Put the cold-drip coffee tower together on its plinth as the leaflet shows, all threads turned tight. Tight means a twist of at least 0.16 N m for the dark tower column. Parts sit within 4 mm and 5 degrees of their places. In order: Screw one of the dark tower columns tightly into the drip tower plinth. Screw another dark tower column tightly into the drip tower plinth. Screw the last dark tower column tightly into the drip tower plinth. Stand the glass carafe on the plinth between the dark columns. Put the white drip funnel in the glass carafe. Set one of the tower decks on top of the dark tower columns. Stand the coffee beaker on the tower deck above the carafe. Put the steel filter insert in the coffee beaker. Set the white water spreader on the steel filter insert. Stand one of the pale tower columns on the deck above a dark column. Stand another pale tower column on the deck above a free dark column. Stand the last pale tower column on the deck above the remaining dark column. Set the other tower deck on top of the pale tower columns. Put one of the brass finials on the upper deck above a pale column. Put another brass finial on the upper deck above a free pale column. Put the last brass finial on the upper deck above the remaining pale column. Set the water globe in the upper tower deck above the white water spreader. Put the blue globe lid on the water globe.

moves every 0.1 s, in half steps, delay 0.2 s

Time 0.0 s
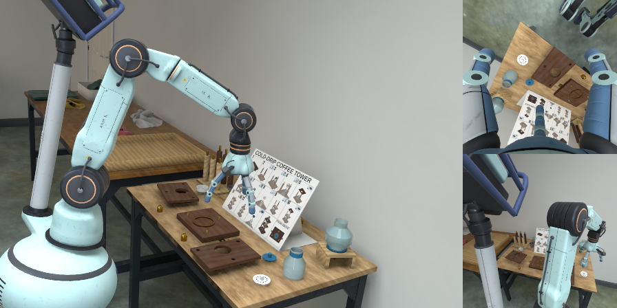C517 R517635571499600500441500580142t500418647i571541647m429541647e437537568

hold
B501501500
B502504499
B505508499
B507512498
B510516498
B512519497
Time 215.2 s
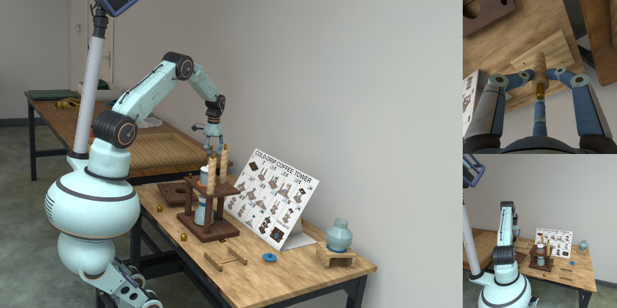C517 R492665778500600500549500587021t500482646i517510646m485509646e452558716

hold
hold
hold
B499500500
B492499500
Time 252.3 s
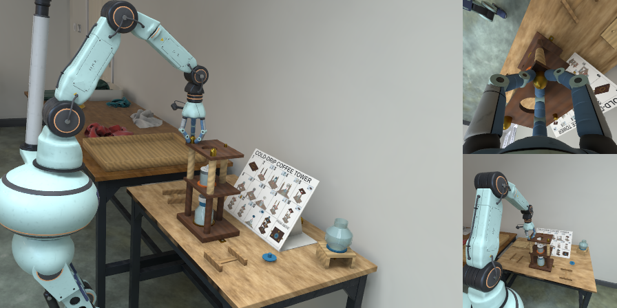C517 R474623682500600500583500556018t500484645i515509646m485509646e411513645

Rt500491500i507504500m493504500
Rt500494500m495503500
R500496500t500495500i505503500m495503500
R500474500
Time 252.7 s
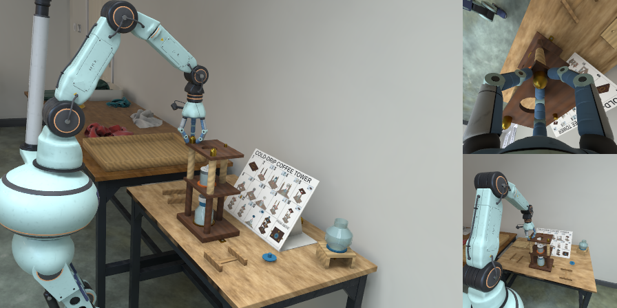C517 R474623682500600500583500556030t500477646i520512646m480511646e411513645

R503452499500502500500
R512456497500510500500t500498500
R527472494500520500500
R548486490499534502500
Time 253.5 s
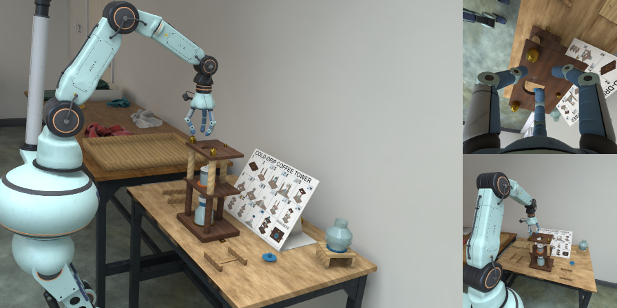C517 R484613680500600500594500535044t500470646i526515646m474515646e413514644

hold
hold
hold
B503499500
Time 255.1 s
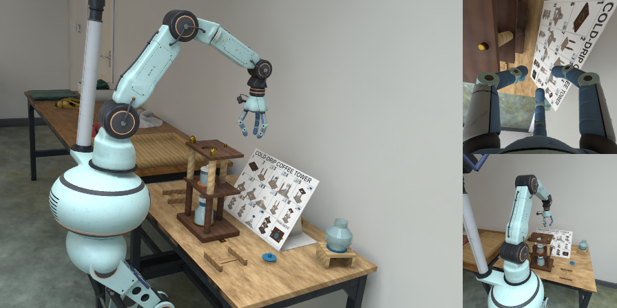C517 R533613688500600500597500524044t500470646i526515646m474515646e464516654

B542485500
B534488500
B524492500
B513495500
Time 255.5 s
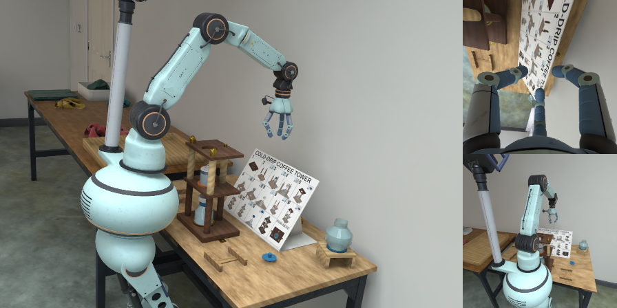C517 R558613694500600500597500524044t500470646i526515646m474515646e487516659

hold
hold
hold
hold
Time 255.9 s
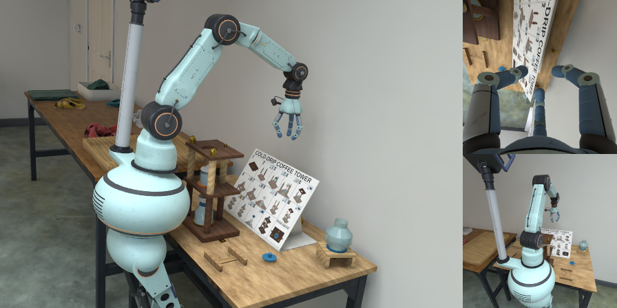C517 R567613696500600500597500524044t500470646i526515646m474515646e494516661

hold
hold
hold
R514514497500510500500
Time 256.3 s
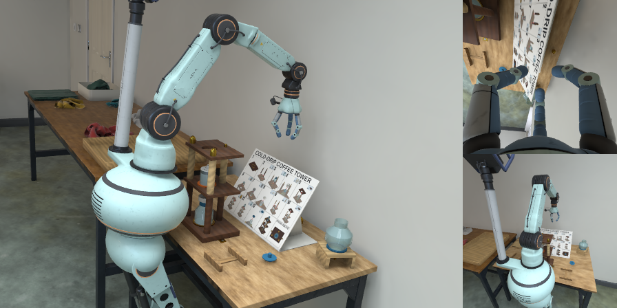C517 R566613695500600500597500524044t500470646i526515646m474515646e494516661

R531530494500524500500
R550550489500538500500
R562562487500548500500
R555556489500542500500
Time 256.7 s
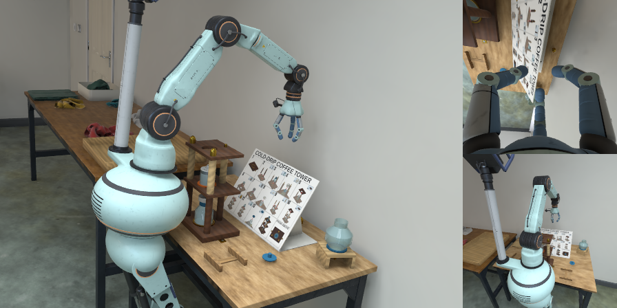C517 R569616695500600500599500516044t500470646i526515646m474515646e497518661

R539540491500530500500
R519518495501516498500
hold
hold
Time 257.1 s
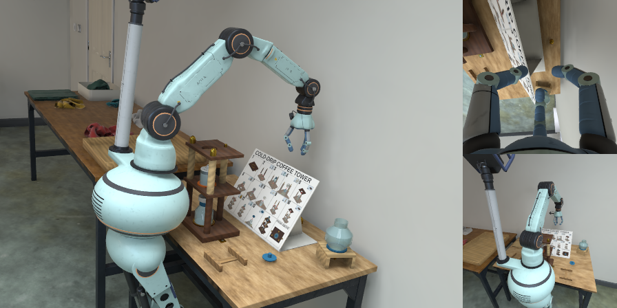C517 R581627693499600500599501486044t500470646i526515646m474515646e508527663

hold
hold
hold
hold
R498498499
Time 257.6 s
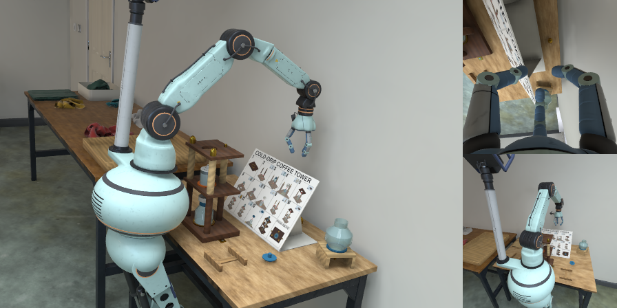C517 R582628692500600500599500484044t500470646i526515646m474515646e509527663

hold
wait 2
R520514513500496500500
R544526525500490500500
R552542531500486500500
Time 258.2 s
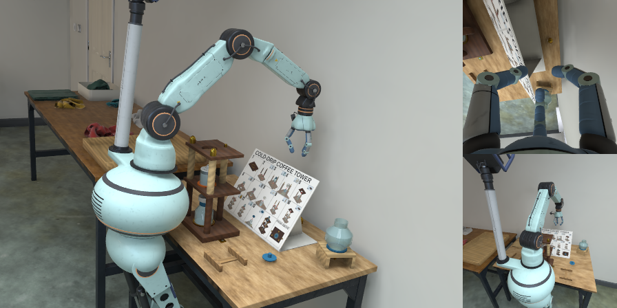C517 R581628692500600500599500484044t500470646i526515646m474515646e508527663

R548552529500486500500
R532566518500490500500
R511578505
R500586500
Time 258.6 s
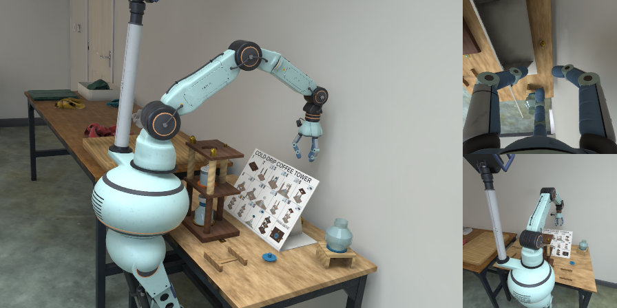C517 R590634698500600500600500491044t500470646i526515646m474515646e518538668

R498592499
R500594500
R500594500
R500592500
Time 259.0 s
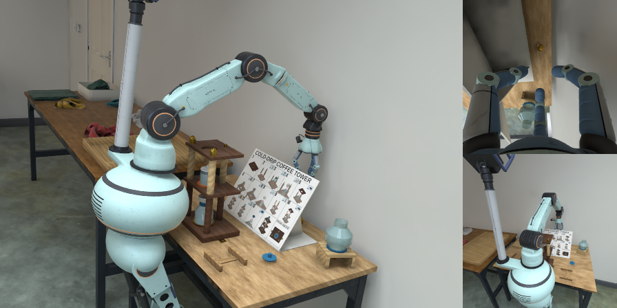C517 R592652699499600500600501494044t500470646i526515646m474515646e523548670

R500596500
R500596500
R500592500
R500580500
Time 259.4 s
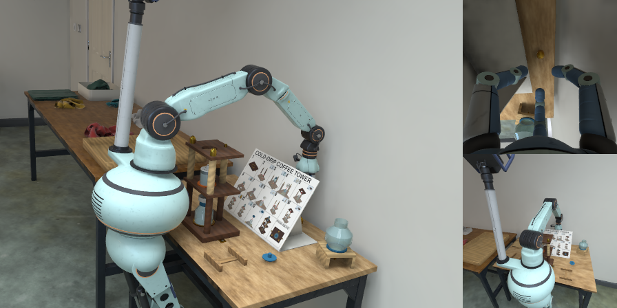C517 R592675699499600500600501494044t500470646i526515646m474515646e529560673

R500562500
R500536500
R500512500
hold
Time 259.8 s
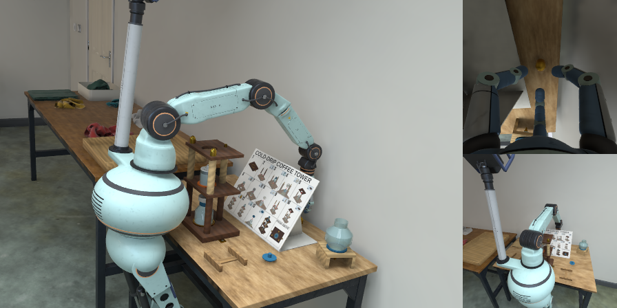C517 R592691699499600500600501494044t500470646i526515646m474515646e533572674

hold
R503516499
R503532497
R501538498
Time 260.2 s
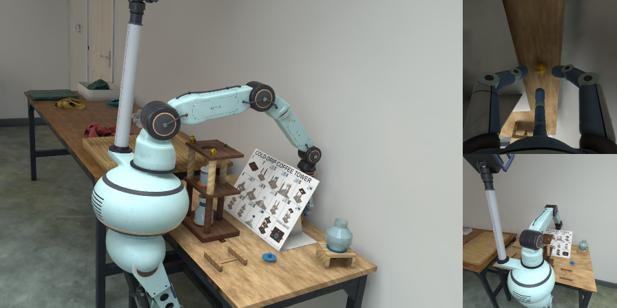C517 R592694699500600500600500494044t500470646i526515646m474515646e533573674

R502534501
R500532500
R500528500
R500516500
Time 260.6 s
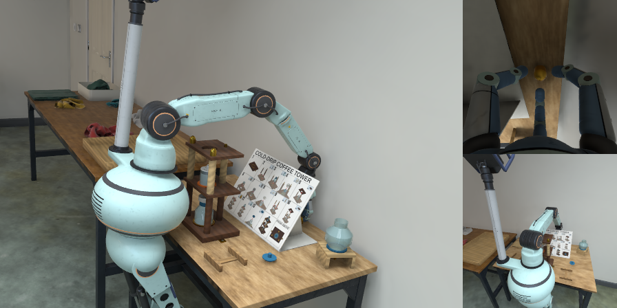C517 R593701699500600500600500494044t500470646i526515646m474515646e534580674

R500506500
hold
hold
R499498502t500505500i496497500m505497500
Rt500511500i491494500m510494500
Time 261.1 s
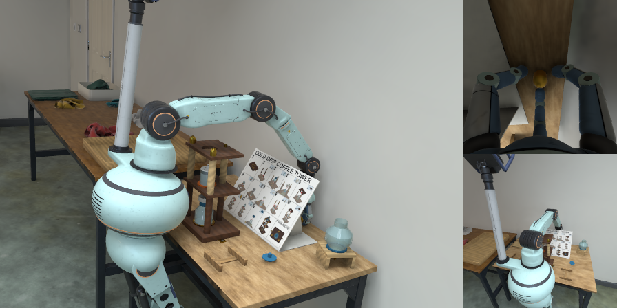C517 R593705699500600500600500494044t500470646i526515646m474515646e535583675

Ri491494500m510494500
Rt500511500i490494500m510494500
Rt500501500i499499500m502499499
Rt500505498i493497497m507496496
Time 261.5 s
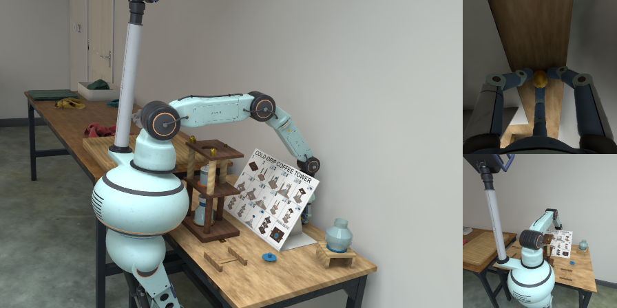C517 R593705699500600500600500494025t500480646i518510646m483510647e535583675

Rt500509495i487493492m514492492
R500496500t500514493i482490489m518490489
R500472500i484491491m517490491
R500448500m516491491
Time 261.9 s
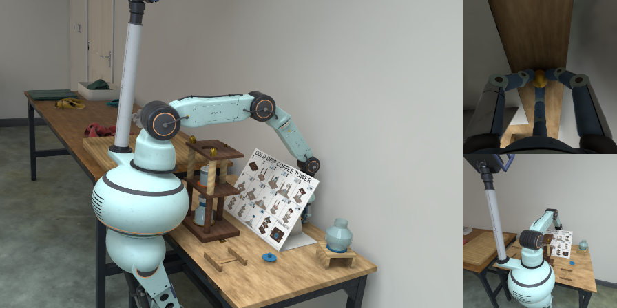C517 R593705699500600500600500494018t500483645i515509645m486508645e535583675

R500424500
R500412500
R500406500500500500500
R500406500
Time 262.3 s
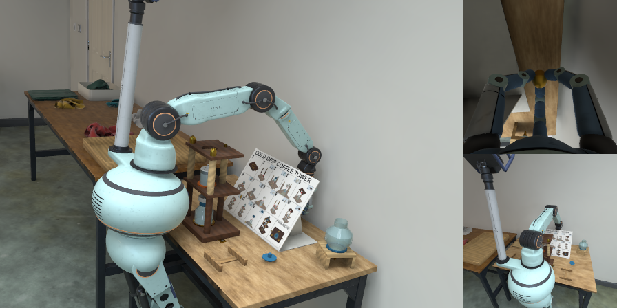C517 R593692699500600500600500494018t500483645i515508645m486508645e533574674

R500406500
R498406499
R500406500
R500408500
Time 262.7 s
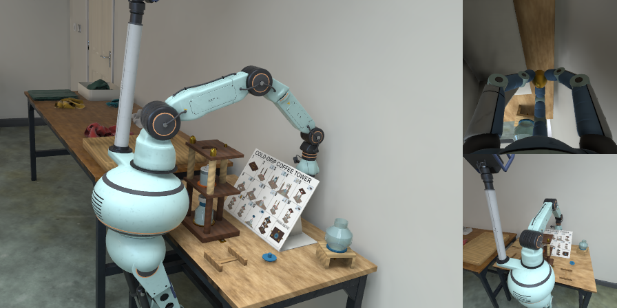C517 R593675699500600500600500494018t500483645i515508645m486508645e529559672

R500410500
R499410497
R494410482m515490491
R489408465
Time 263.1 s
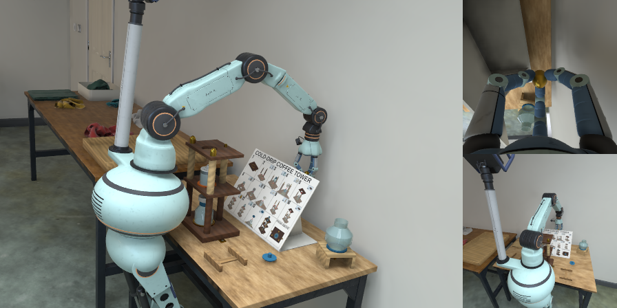C517 R593652699500600500600500494018t500483645i515508645m486508645e523547670

R483400449
R478392440
R477386436
R477386436
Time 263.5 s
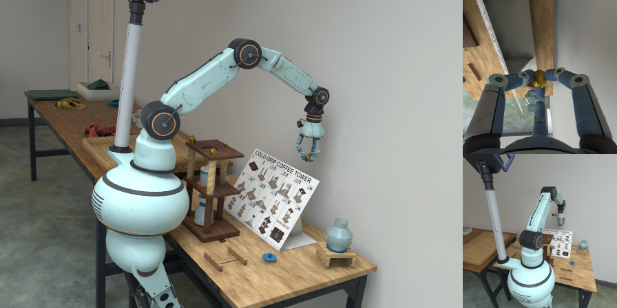C517 R590631690500600500600500494018t500483645i515508645m486508645e516535664

R474384439
R472382443
R470382452
R466378464
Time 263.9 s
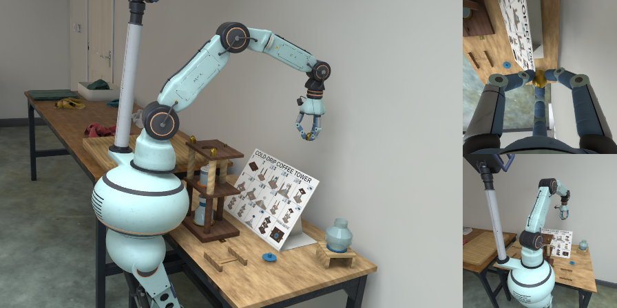C517 R586608678501600501600499494018t500483645i515508645m486508645e504522656

R461374479
R458374491499498502500
R456376505
R454376517
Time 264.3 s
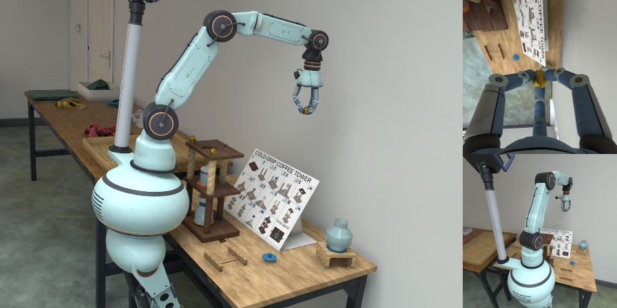C517 R577578670501600500600499495017t500483645i515508645m486508645e493513651

R451382529i486490492m515490491
R448386541
R446396549
R446412551
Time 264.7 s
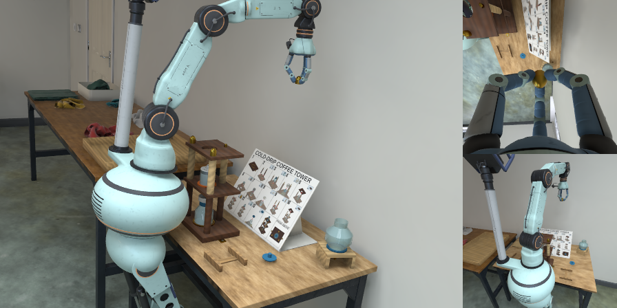C517 R568555673500600500600500495017t500483645i515508645m486508645e485510650

R450452546
R459496539500498500500
R470548529
R481590520
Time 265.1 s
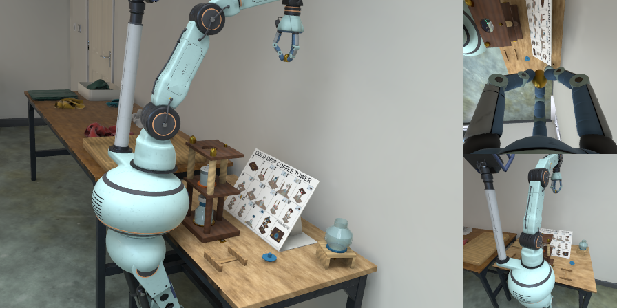C517 R555537684500600500600500496018t500483645i515508645m486508645e482509653

R491616511
R496628505
R500630500
R500632500502498501500
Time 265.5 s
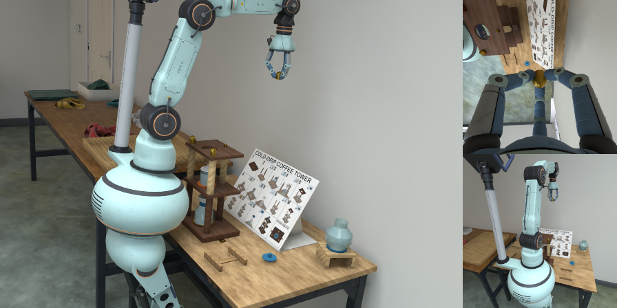C517 R551558688500600500600500496018t500483645i515508645m486508645e474506651

R500632500
R502632501i485491492m514490492
R502632501
R500632500
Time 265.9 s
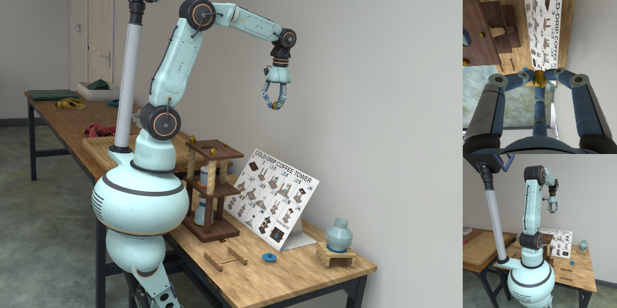C517 R551587688500600500600500497018t500483645i515508645m486508645e474506651

R500628500
R500622500
R500598500
R500568500
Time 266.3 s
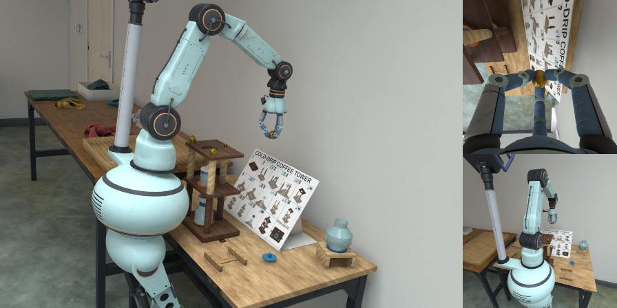C517 R551616688499600500600501497018t500483645i515508645m486508645e482509655

R500534500
hold
hold
hold
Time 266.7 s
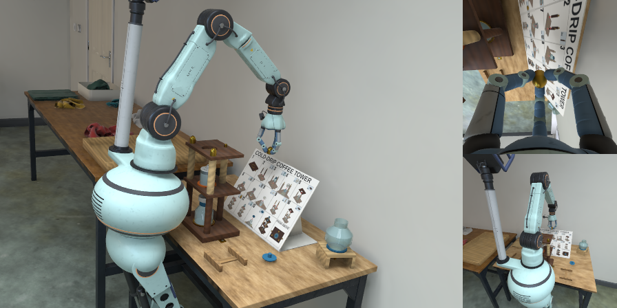C517 R551628688500600500600500497017t500483645i515508645m486508645e489513658

R500502500
R496514498e498512499
R494532498e496534498
R494546498499500502500e496552498
R498544499500500500500e496556498
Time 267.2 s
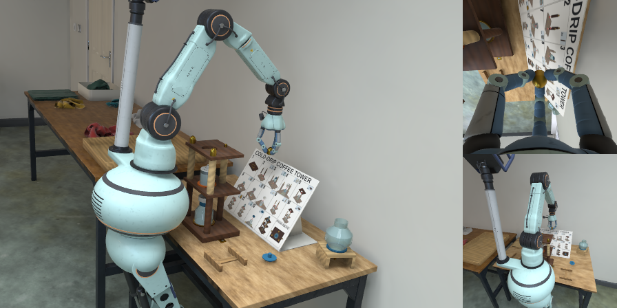C517 R551629688500600500600500497017t500483645i515508645m486508645e489513658

R504542502e494550498
R507536503e493546497
R506522502501500498500e487542494
hold
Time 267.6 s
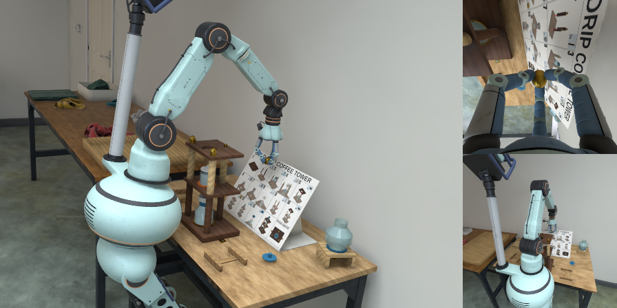C517 R550640687499600500600501497017t500483645i515508645m486508645e488525658

hold
hold
hold
hold
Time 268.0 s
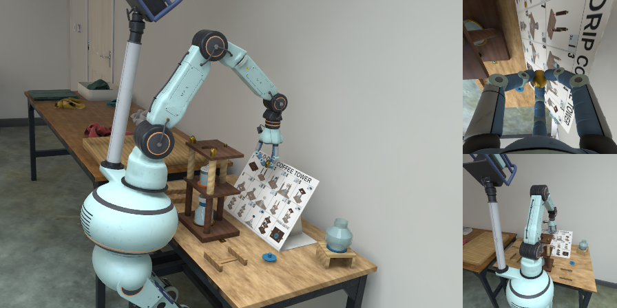C517 R551642688500600501600500497017t500483645i515508645m486508645e486530657

R496480498
R494460499
R486450496
R475448493
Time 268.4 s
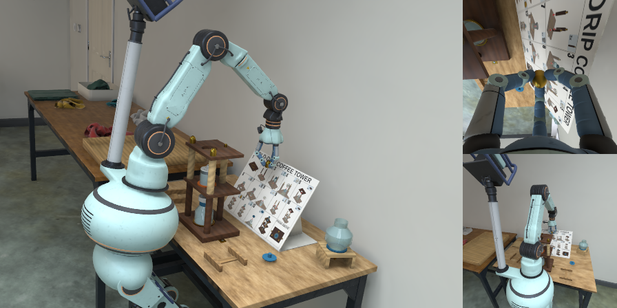C517 R551641688500600500600500497017t500483645i515508645m486508645e486529657

R463448491
R451450488500498500500
R441456486499498502500
R431462484
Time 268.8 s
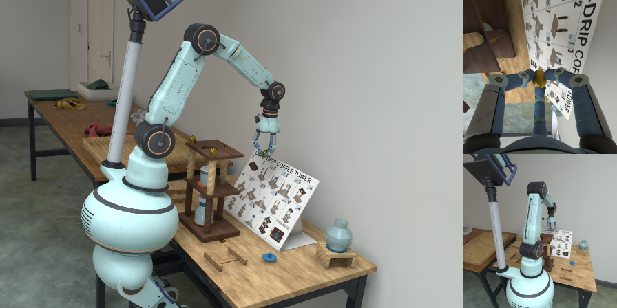C517 R546630686500600501600500497017t500483645i515508645m486508645e477525653

R422466480
R412468478
R402470475499498502500
R404474476
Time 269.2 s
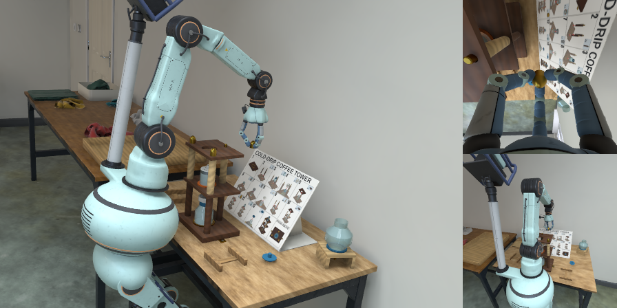C517 R531621682500600500600500498017t500483645i515508645m486508645e462519646

R425488481
R455500489
R480504496
hold
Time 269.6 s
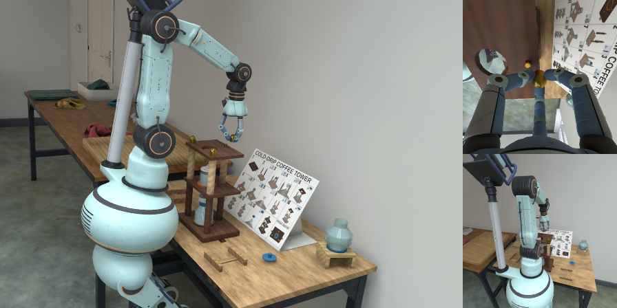C517 R512616677500600500600500499017t500483645i515508645m486508645e444517635

hold
hold
R491504505
R483506508t500513493i486490492m513490492
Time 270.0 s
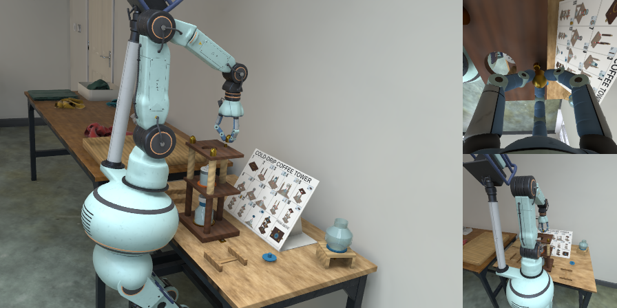C517 R509617676500600500600500499017t500483645i515508645m486508645e443517634

R486508507
R495512502
R500516500
R502518501
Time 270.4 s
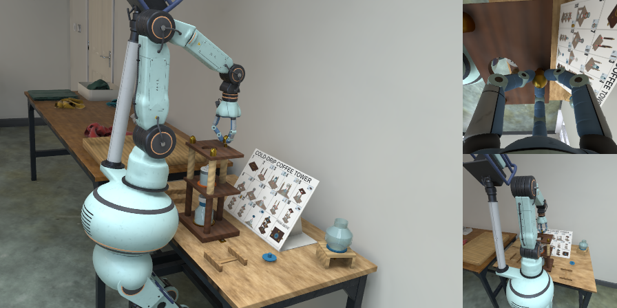C517 R507618678500600500600500499017t500483645i515508645m486508645e442517633

R500518500
R500516500
hold
hold
